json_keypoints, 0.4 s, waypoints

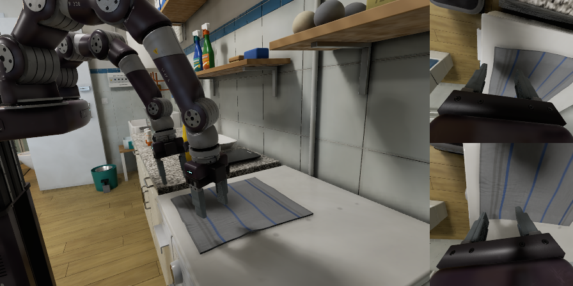R 416 -439 81, 7 6 -100, 95 31 9, 60. L 380 -225 86, 7 -18 -98, 100 1 7, 60. Camera 233 -906 357, 38 89 -24, 91 -41 -6
{"right": {"points": [407.2, -445.9, 200.4, 378.2, -451.4, 77.5, 453.7, -426.7, 84.4]}, "left": {"points": [371.6, -203.9, 203.8, 419.8, -225.1, 88.8, 339.9, -225.6, 83.3]}}

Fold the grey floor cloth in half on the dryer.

{"right": {"points": [364.9, -472.9, 204.7, 334.3, -464.2, 82.3, 413.8, -464.5, 88.4]}, "left": {"points": [371.4, -203.7, 203.9, 419.7, -224.9, 88.9, 339.7, -225.4, 83.4]}}
